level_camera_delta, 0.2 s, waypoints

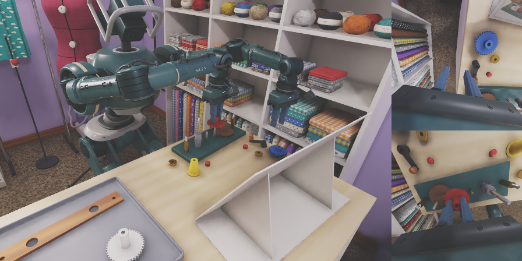R 91 418 802, 1 100 0, -72 0 -69, 19. L 325 432 813, -1 100 -1, -83 -1 -55, 35. Base. Camera 520, 2 51 86, 100 -4 0

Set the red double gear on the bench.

R503487483500503500481 L500500500 B500500500
